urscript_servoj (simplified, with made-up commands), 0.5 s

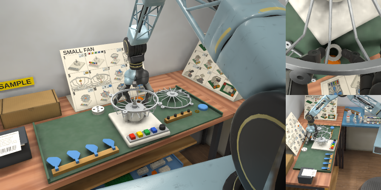R joints 5 59 3 79 -10 41 -60, 853 -52 38, 1 -6 -100, 43 90 -5, 36, tips 0 -30 175, 30 113 166, 0 29 178, -30 109 170. Torso joints 571. Camera -49 235 566, 84 -29 -46, -32 -95 1
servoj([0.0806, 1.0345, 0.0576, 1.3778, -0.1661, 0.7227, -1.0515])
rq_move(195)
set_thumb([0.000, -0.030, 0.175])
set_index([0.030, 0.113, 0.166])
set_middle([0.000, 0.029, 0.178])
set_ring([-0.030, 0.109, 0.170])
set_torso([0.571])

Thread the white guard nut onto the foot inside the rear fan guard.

servoj([0.0847, 0.9938, 0.0641, 1.3908, -0.1674, 0.7511, -1.0611])
rq_move(220)
set_thumb([0.000, -0.025, 0.174])
set_index([0.030, 0.098, 0.175])
set_middle([0.000, 0.019, 0.176])
set_ring([-0.030, 0.108, 0.170])
